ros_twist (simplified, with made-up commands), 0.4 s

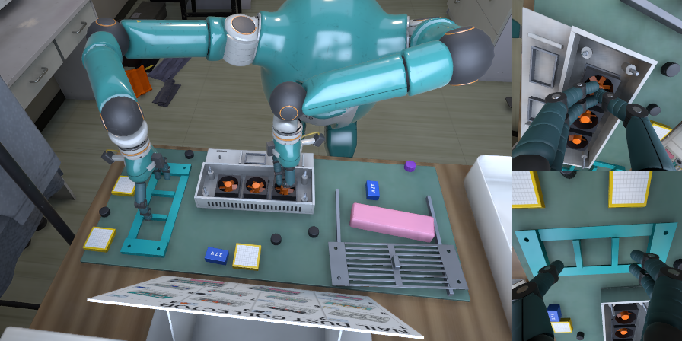R 498 -385 860, -1 1 -100, -100 0 1, 97, tips 0 -58 145, 12 56 146, -12 56 147. L 431 -91 856, 0 0 -100, 95 32 0, 0, tips 0 4 145, 12 -5 146, -12 -5 146. Base. Camera 966 -76 1519, -64 -10 -76, -11 99 -3

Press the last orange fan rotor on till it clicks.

right_twist: {linear: {x: 0.000, y: 0.000, z: 0.000}, angular: {x: 0.00, y: 0.00, z: 0.00}}
right_gripper: {position: 0.098}
right_thumb: {thumb_x: 0.000, thumb_y: 0.000, thumb_z: 0.000}
right_index: {index_x: 0.000, index_y: 0.000, index_z: 0.000}
right_middle: {middle_x: 0.000, middle_y: 0.000, middle_z: 0.000}
left_twist: {linear: {x: 0.001, y: -0.002, z: -0.039}, angular: {x: 0.00, y: 0.00, z: 0.00}}
left_gripper: {position: 0.000}
left_thumb: {thumb_x: 0.000, thumb_y: -0.022, thumb_z: -0.014}
left_index: {index_x: 0.000, index_y: 0.016, index_z: -0.011}
left_middle: {middle_x: 0.000, middle_y: 0.019, middle_z: -0.010}
cmd_vel: {linear: {x: 0.000, y: 0.000}, angular: {z: 0.000}}
